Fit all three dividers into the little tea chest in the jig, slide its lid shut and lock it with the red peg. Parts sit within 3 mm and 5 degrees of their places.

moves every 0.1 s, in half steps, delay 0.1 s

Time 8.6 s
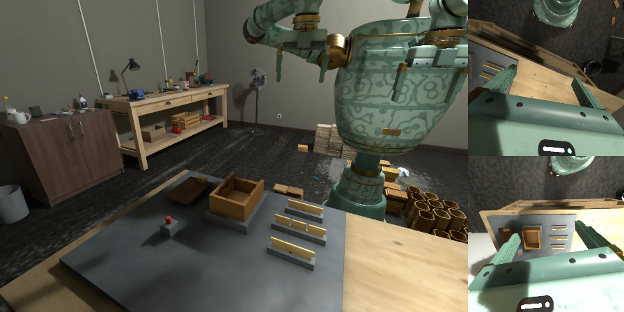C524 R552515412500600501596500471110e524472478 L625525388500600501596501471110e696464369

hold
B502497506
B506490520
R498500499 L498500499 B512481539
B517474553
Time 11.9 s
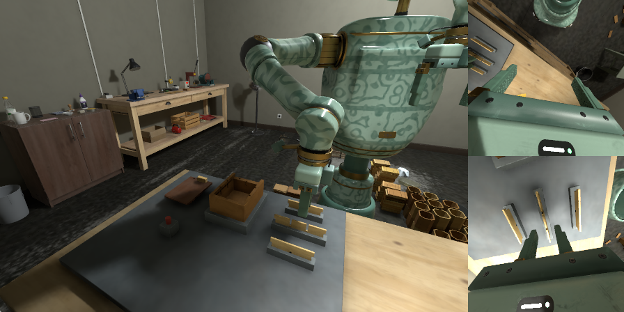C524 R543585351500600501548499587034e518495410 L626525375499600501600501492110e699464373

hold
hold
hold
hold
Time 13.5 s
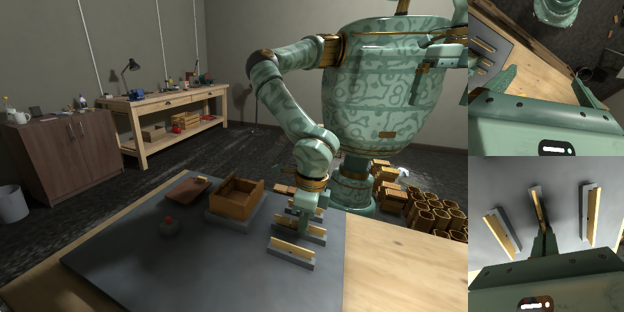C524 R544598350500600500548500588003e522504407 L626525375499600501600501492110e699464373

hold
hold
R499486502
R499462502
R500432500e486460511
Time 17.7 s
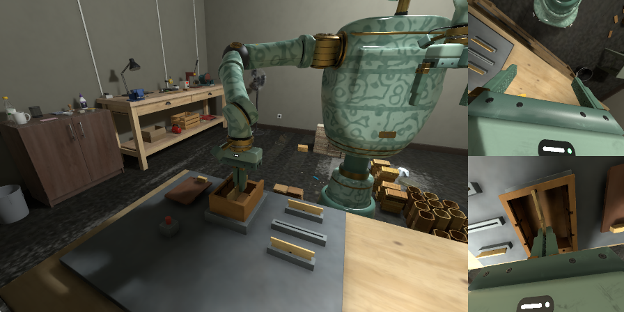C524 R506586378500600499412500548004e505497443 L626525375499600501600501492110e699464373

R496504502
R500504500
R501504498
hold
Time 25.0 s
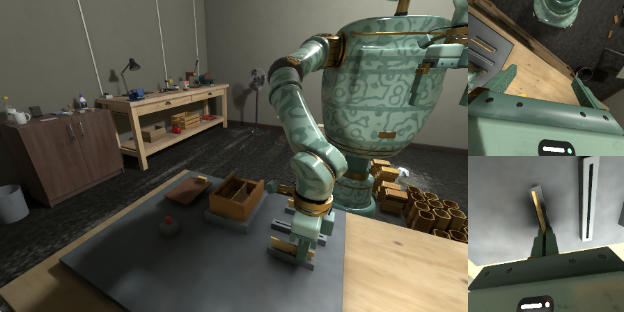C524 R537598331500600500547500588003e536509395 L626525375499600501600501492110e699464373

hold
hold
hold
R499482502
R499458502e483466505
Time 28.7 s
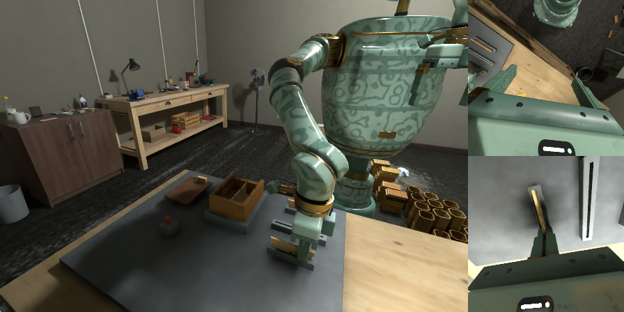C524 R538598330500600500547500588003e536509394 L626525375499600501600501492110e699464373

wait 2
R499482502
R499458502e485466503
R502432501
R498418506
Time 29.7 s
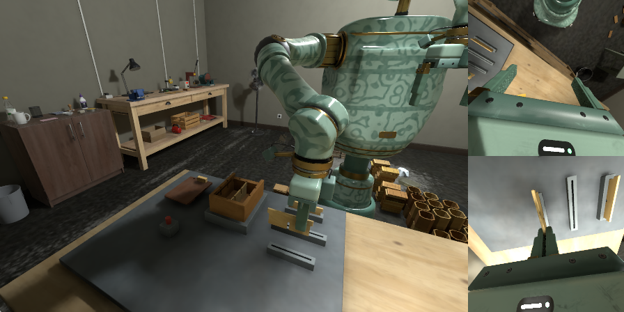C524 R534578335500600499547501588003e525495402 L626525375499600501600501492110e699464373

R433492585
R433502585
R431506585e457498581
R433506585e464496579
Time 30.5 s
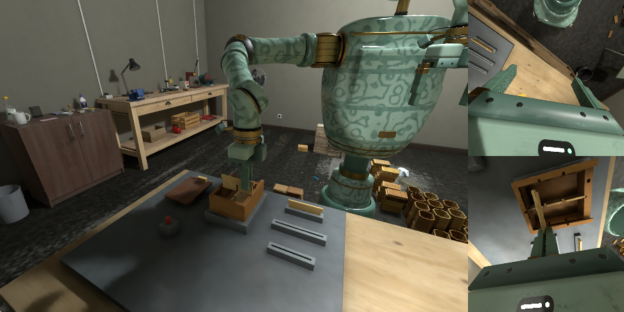C524 R509576367500600500548500588003e507493434 L626525375499600501600501492110e699464373

hold
hold
hold
hold
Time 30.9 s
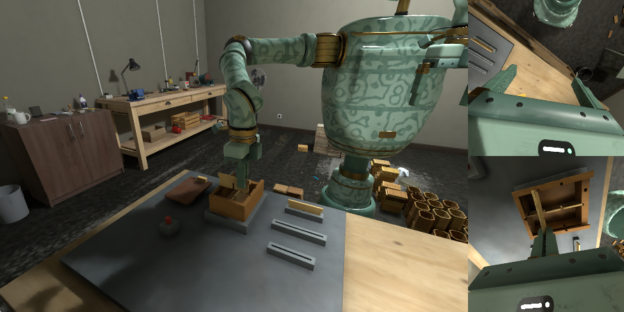C524 R507576368500600500547500588003e506493435 L626525375499600501600501492110e699464373

R502508501504502508500
R502516501507502513500
R504514498507502513500
R504510498503500505500
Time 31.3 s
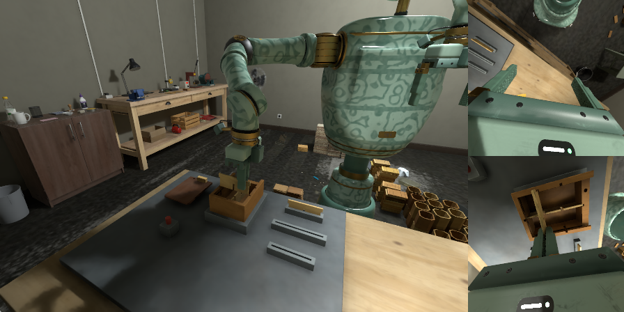C524 R507578368496600502548500588003e507493433 L626525375499600501600501492110e699464373

R503512500500500497500
R502518501496500492500
R502516501495500493500
R503512500497500495500
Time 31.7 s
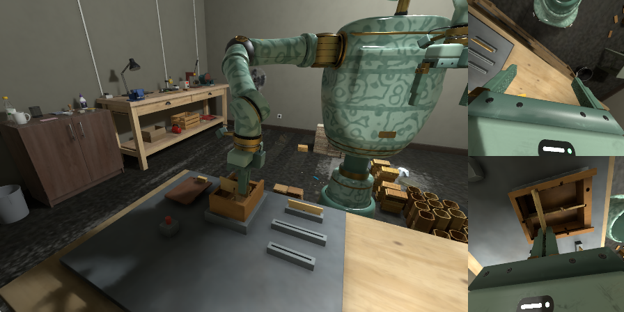C524 R508581368496600503548499587003e508494432 L626525375499600501600501492110e699464373

R501510498497500495500
R500512500495500493500
R499516502
R502514501498500496500
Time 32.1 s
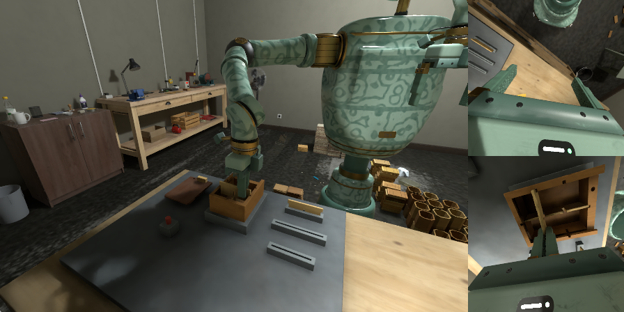C524 R508584368500600500548500588003e507495432 L626525375499600501600501492110e699464373

R503508503
R503502505
R505502507
R505502507500502500500
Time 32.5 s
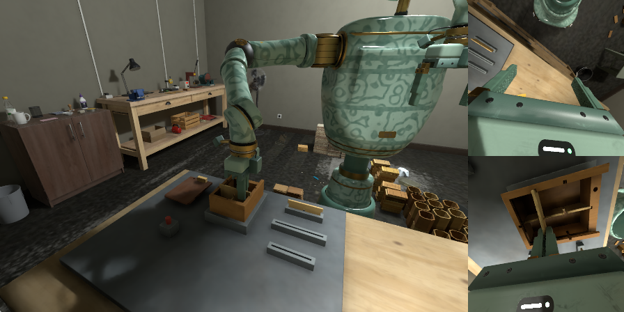C524 R508585368501600499548500588003e507496433 L626525375499600501600501492110e699464373

R503502503500498500500
R500502500
R498502496
R497502495
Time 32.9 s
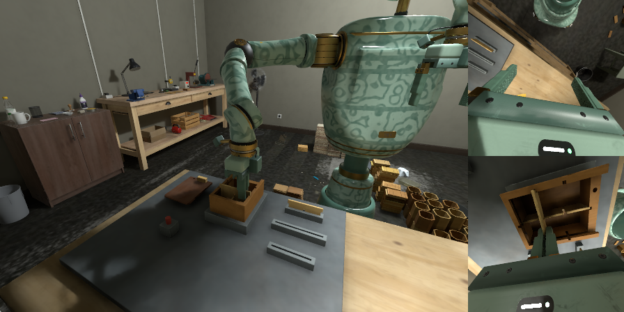C524 R508585369501600499548500588003e507496433 L626525375499600501600501492110e699464373

R498504496
R500506500500500503500
hold
R499508502
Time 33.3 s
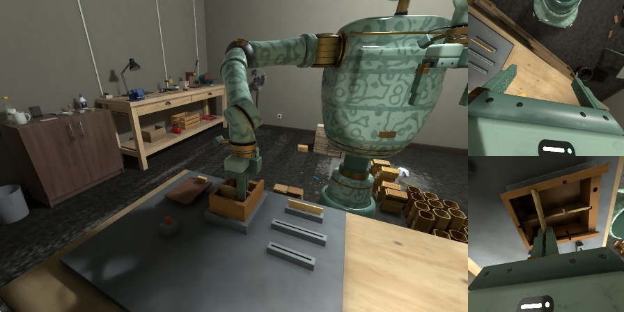C524 R508585368501600499548500588003e507496432 L626525375499600501600501492110e699464373

hold
hold
R500504503
R501502506
hold
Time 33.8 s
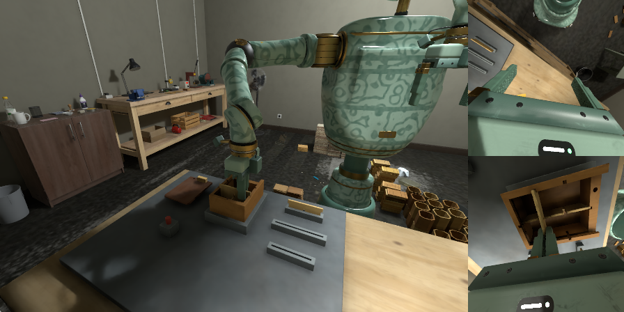C524 R508585368501600499548500588003e507496433 L626525375499600501600501492110e699464373

R501502506
R502498504500498500500
hold
R500502500
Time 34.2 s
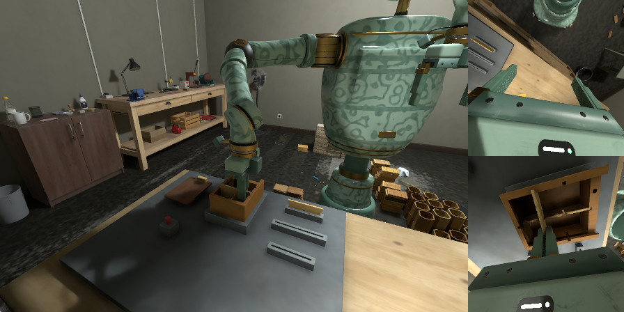C524 R508586369500600499547500588003e507496433 L626525375499600501600501492110e699464373

R500504500
hold
hold
R500510500500502500500
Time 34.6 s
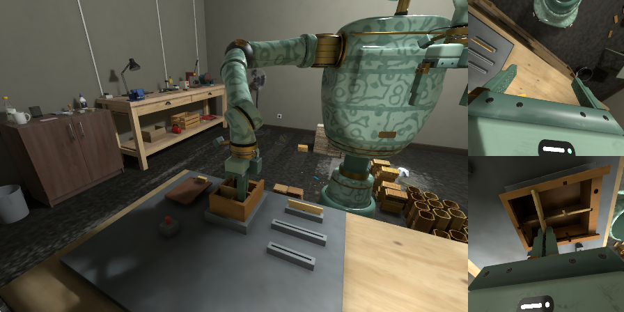C524 R508586369501600500547500588003e507496433 L626525375499600501600501492110e699464373

R500518500
R500516500
R502506501
R503500503
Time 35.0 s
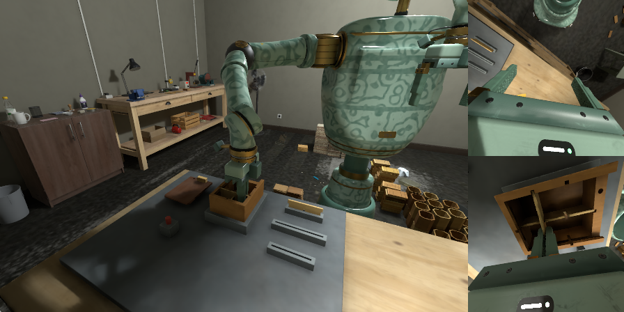C524 R508589369501600500548500588003e508497432 L626525375499600501600501492110e699464373

R503498505500502500500
R502500504
R502504501500500500500
hold
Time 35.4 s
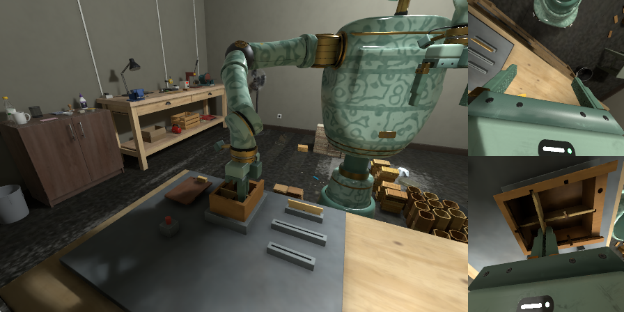C524 R508589369500600500548500588003e508497432 L626525375499600501600501492110e699464373

hold
hold
R500506500
R500514500
R500514500
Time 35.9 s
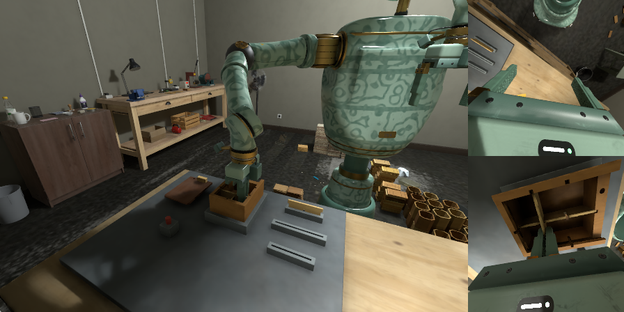C524 R508591369500600499548500588003e508497431 L626525375499600501600501492110e699464373

R500510500500500500515
hold
hold
hold
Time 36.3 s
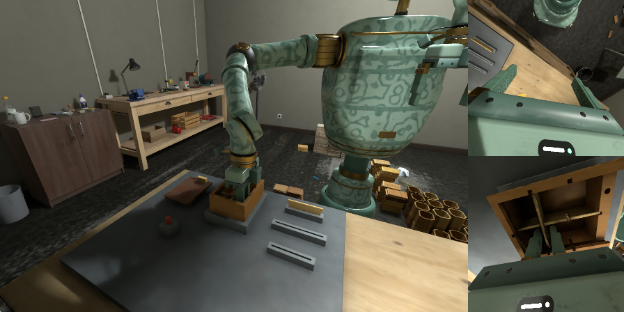C524 R508592369501600500548500588018e508498430 L626525375499600501600501492110e699464373

hold
hold
hold
R500472503
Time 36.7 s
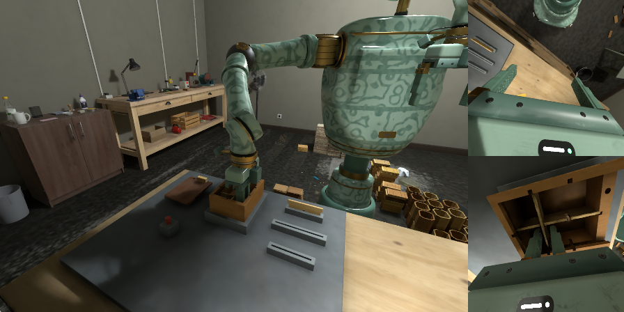C524 R508592369501600500548500588018e508498430 L626525375499600501600501492110e699464373

R503444503
R514428501
R531434500500500500516
R563460495e500482497
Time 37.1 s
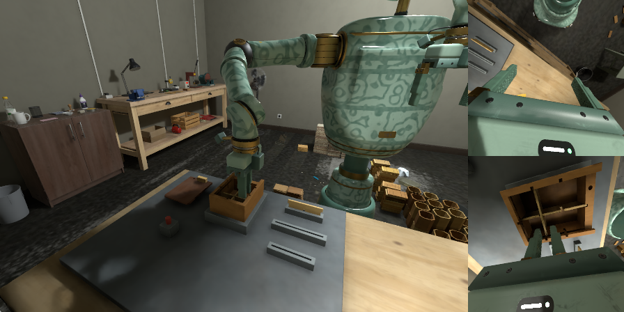C524 R510581369500600499548501588023e507495434 L626525375499600501600501492110e699464373

R592488492
R607502492
R609506493502500501500
R610506494
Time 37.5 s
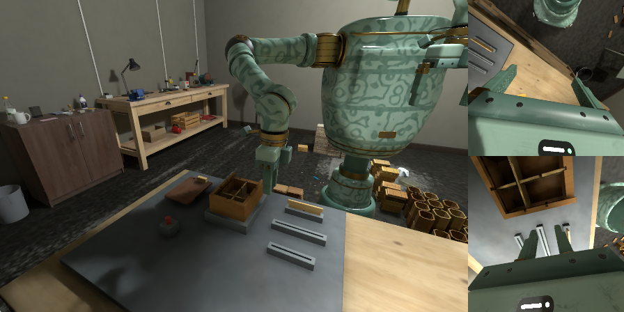C524 R528579367500600499548501588034e508493432 L626525375499600501600501492110e699464373

R609506493e523494444
R603512494
R592522495
R567542497501500498500
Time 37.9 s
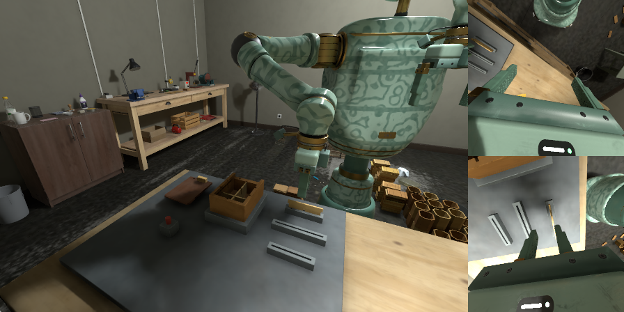C524 R550581366500600500548500588034e512492420 L626525375499600501600501492110e699464373

R535552498
R513538500
hold
hold
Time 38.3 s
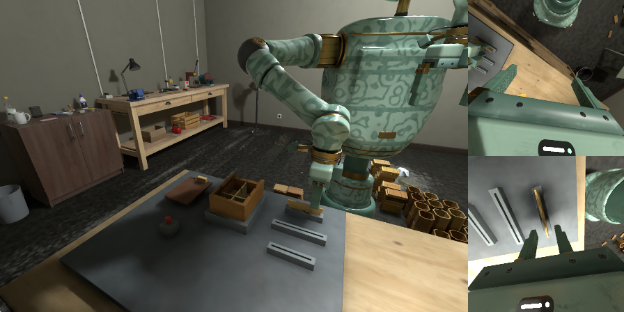C524 R557589366500600501548499588034e517496413 L626525375499600501600501492110e699464373

hold
R500522500500500500478
R500544500
R499546502
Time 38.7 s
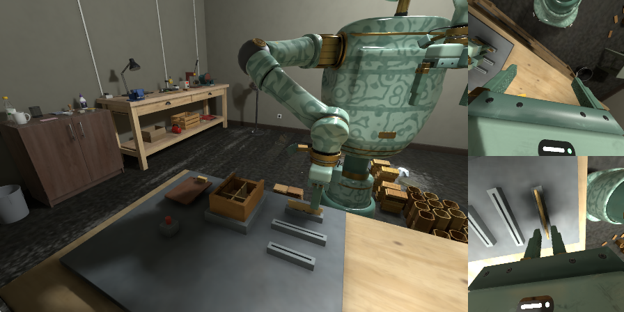C524 R557592366500600500548499588012e517497412 L626525375499600501600501492110e699464373

R499532502
hold
R500504500
R500502500500500500488
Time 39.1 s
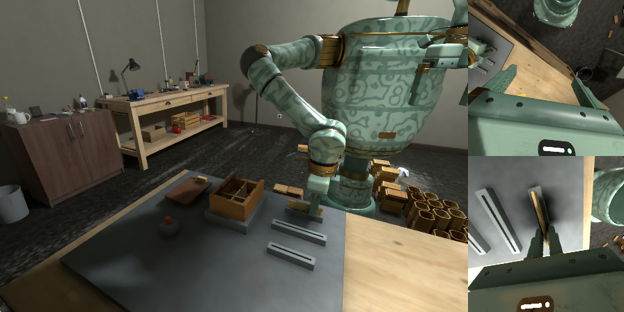C524 R557598366500600500548500588012e518501411 L626525375499600501600501492110e699464373

hold
hold
hold
hold
hold
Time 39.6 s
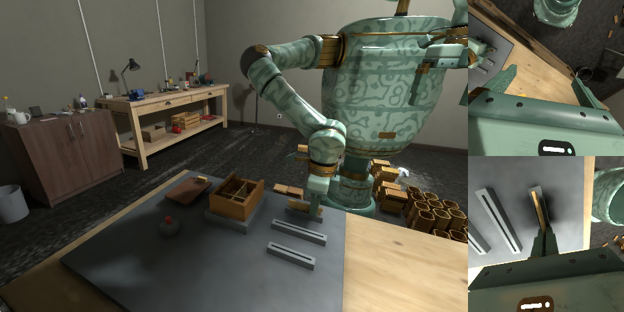C524 R557598366500600500548500588003e518501411 L626525375499600501600501492110e699464373

R500482500
R500458500
R500432500
R496418502
R474418510e476460539
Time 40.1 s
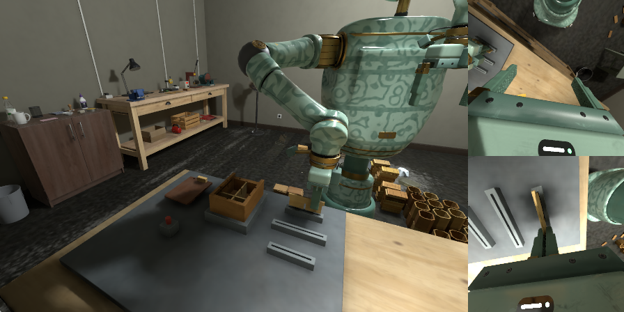C524 R557590366500600500548500588003e516497413 L626525375499600501600501492110e699464373

R445428517e470464553
R421452524
R408478528
R402492526
